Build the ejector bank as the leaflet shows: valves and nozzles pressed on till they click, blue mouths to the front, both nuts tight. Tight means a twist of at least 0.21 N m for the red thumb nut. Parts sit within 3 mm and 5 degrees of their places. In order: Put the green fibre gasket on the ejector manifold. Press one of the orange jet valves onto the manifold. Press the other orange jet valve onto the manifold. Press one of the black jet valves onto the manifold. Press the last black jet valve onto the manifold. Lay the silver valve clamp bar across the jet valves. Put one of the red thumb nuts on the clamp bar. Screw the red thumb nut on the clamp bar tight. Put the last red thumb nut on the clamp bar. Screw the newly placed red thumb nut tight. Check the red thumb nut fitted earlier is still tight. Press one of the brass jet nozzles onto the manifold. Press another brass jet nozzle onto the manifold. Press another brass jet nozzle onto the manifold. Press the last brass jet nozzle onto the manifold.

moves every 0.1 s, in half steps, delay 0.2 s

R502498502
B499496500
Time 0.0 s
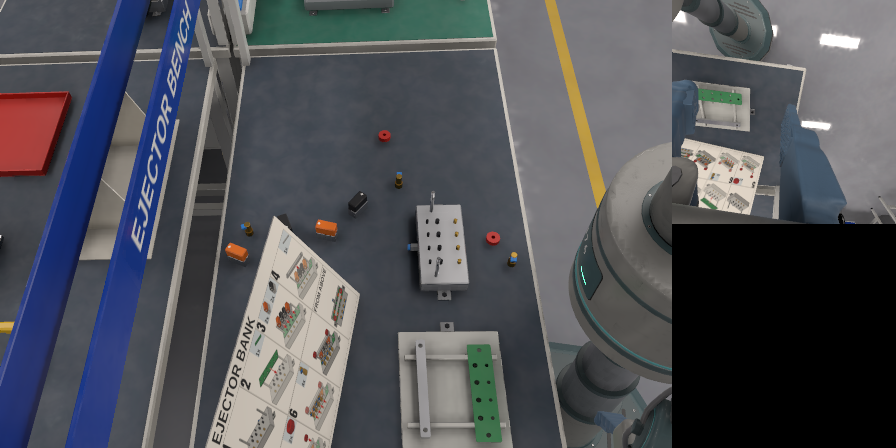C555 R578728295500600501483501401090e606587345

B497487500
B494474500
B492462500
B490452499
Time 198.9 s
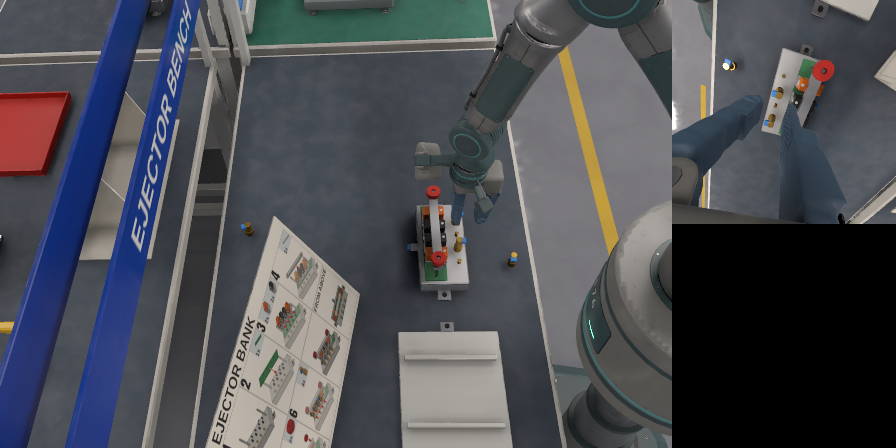C555 R550767433499600500400499501027e578613415

Re488496504
hold
Re492498502
hold
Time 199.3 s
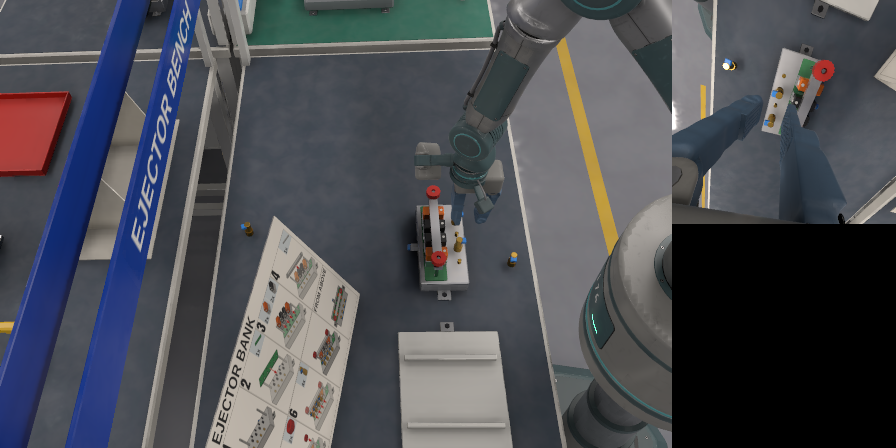C555 R550767433498600501400498501027e575612416

hold
hold
hold
B501499500
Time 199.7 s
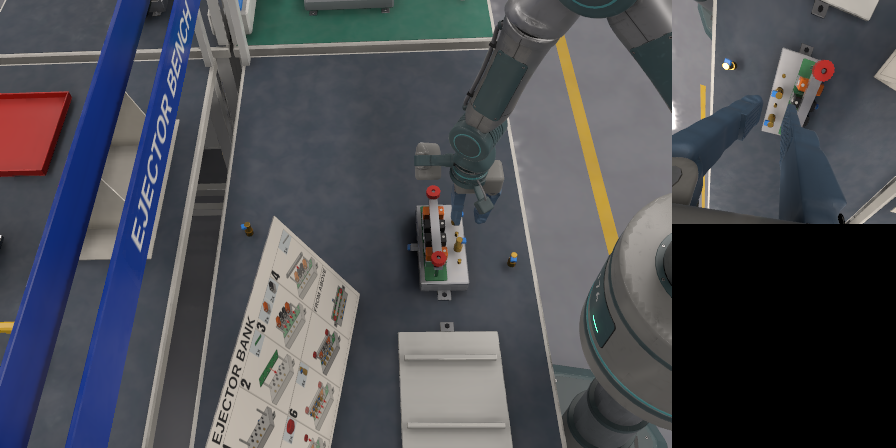C555 R550767433498600501400498501027e575611417

B508494500
B520486500
B532477500
R496500504 B540471500
B543469500
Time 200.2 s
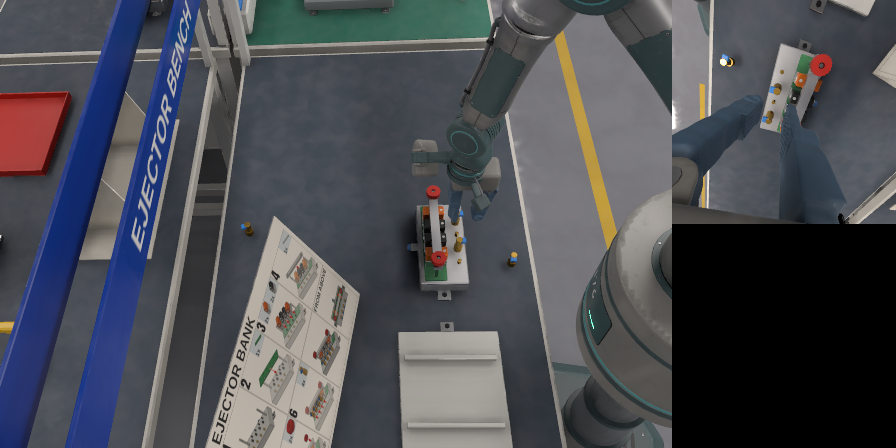C555 R545766437498600501400498501027e568611424

B541471500
B534476500
B523483500
hold
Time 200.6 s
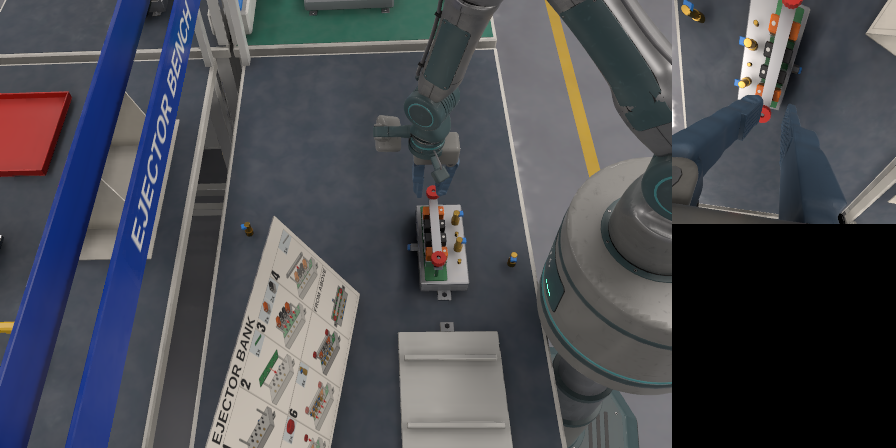C555 R529767454499600500400499501027e554611439

hold
hold
hold
hold
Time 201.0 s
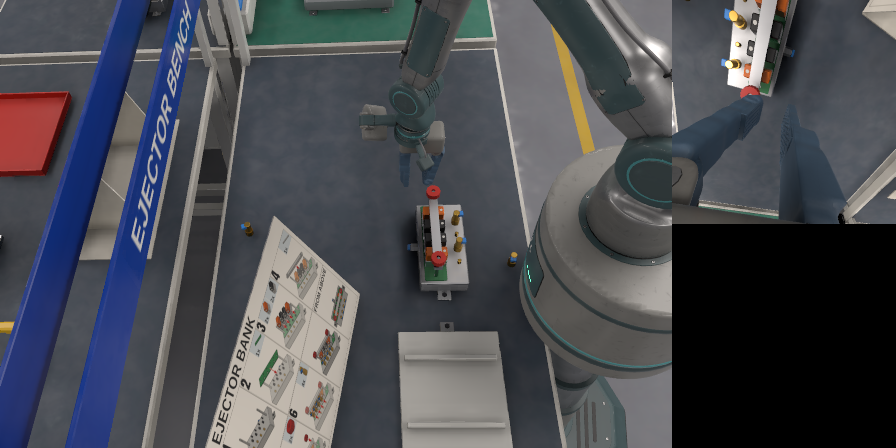C555 R527766457498600501400498501027e552611441

hold
hold
hold
R496500496500488500500
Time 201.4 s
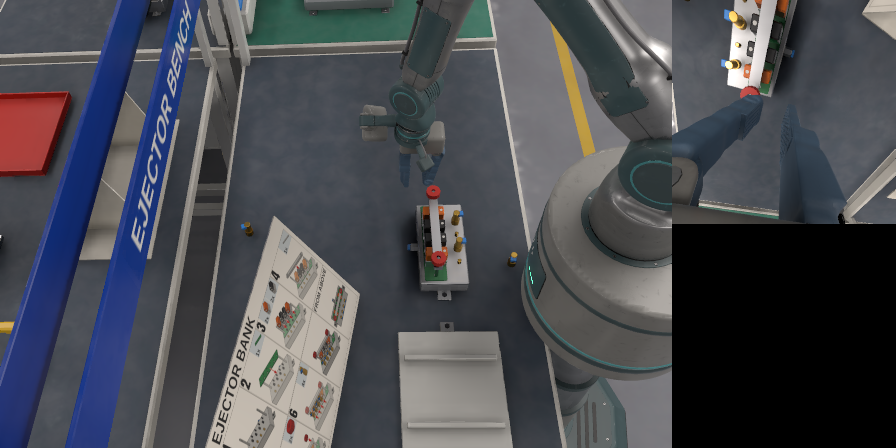C555 R526767457498600500400498501027e552611441

R484502497500470500507
R462508496500442500500
R440514496500418500500
R420518494500404500500
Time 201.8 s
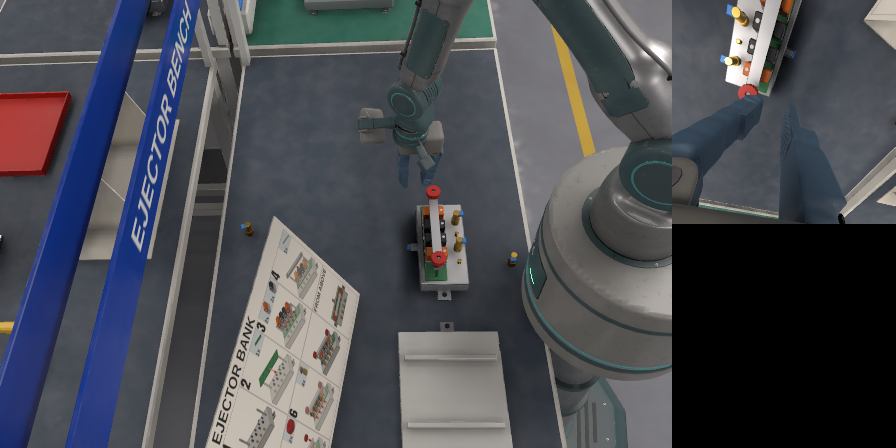C555 R524767457498600500401499485032e549613441

R408518494502400501500
R404518494502400501500
R405518492500400500500
R405518494500400500500
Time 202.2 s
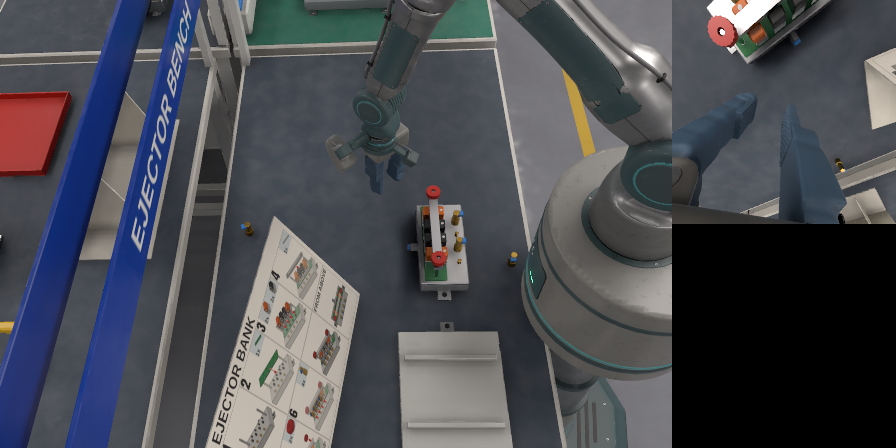C555 R505772456499600500436499423034e540622438

R405518494501400502500
R404518494500400502500
R406518494500402502500
R406518494500402502500
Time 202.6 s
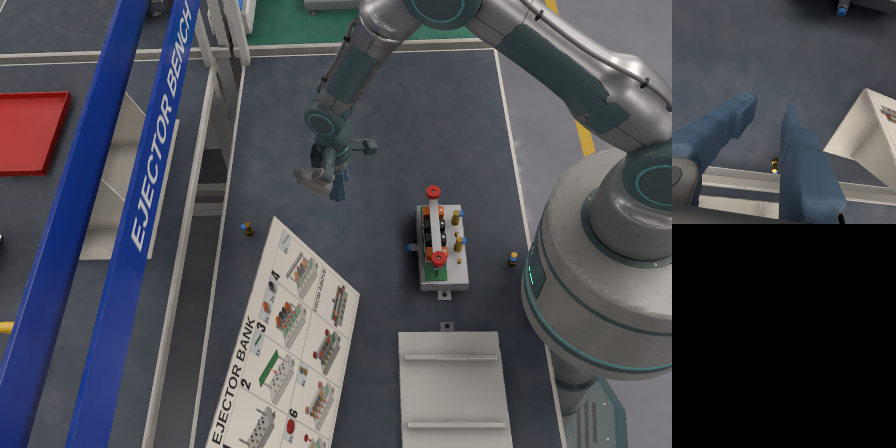C555 R484777456501600500507500400034e530634435

R405518494499400502500
R405518493501400503500
R406520495500400503500
R412520495500400503500
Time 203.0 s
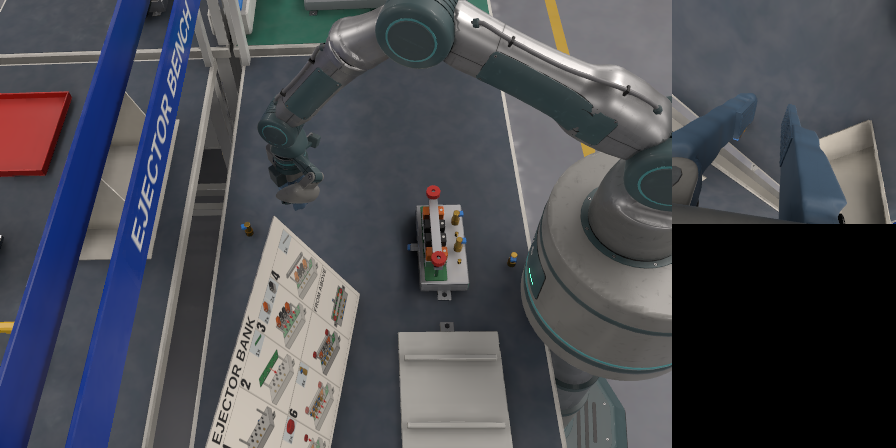C555 R462781455501600499574499432034e522649432

R421518495502400504500
R441518497501406504500
R462516497500416504500
R480514498500444504500
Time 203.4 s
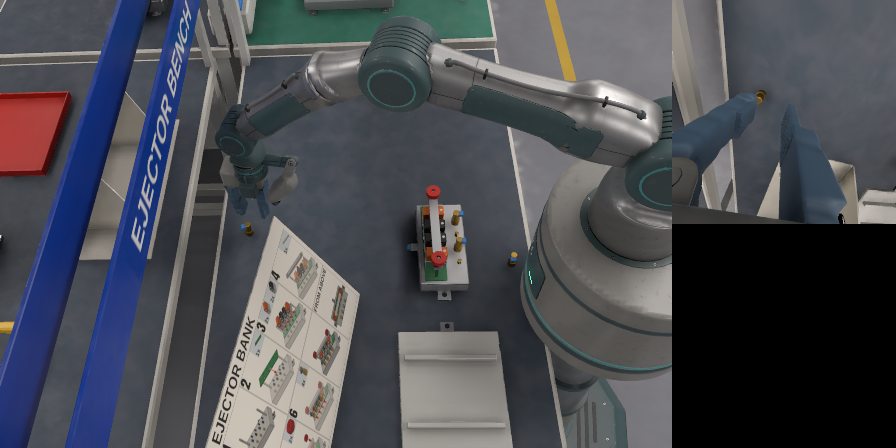C555 R444786454501600500600499502034e517668430

R492508498501474502500
R501504498502492501500
R503502499
hold
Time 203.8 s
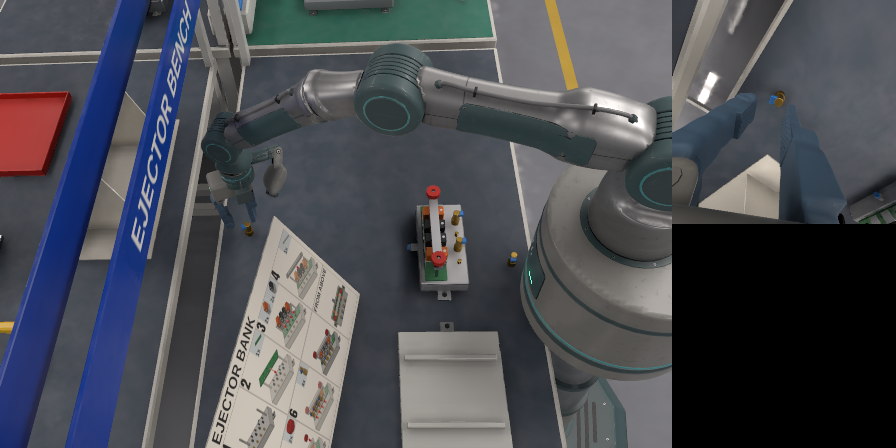C555 R439789454500600500593500536034e516674430

R503496499499500502500
hold
R504496500
hold
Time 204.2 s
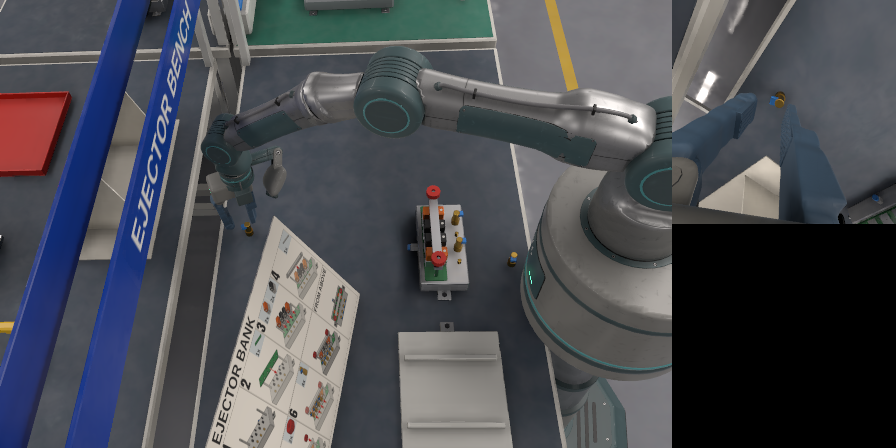C555 R439790454500600500593500537034e517673430

R504500501
R503502503
R503508503
R503514503501502498500
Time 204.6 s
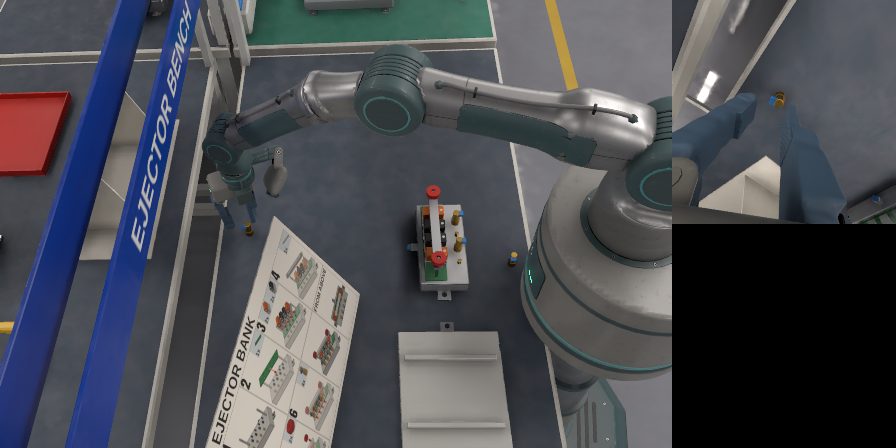C555 R439790454500600500593500536034e517674430

R502522501
R503530499
R503528497
R503524497
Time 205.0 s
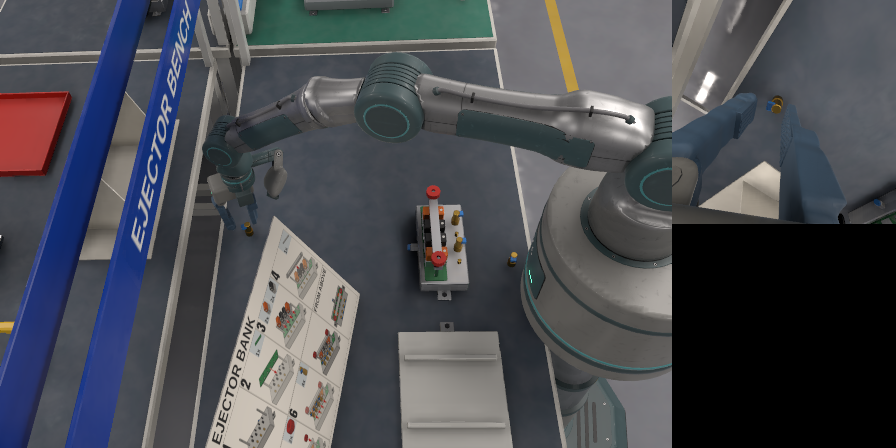C555 R439795455501600500593499536034e516681431

R501516498
R501510498
R501504498
hold
